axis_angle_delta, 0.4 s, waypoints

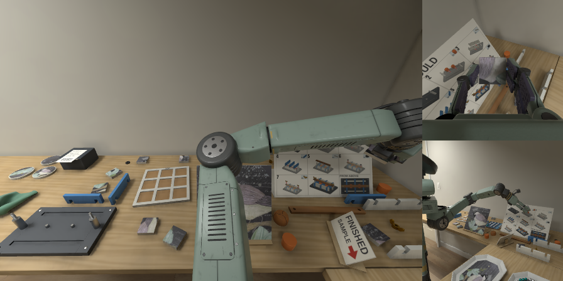R 823 -236 286, 77 -30 -56, -47 -86 -18, 55. Base. Camera 237 42 526, 78 41 -47, 46 -89 0

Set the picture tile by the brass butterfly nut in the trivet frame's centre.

position: 0.0 0.0 0.1; rotation: -0.36 -0.86 -0.35 0.1; gripper: 4.6
base: -2.4 6.8 5.4
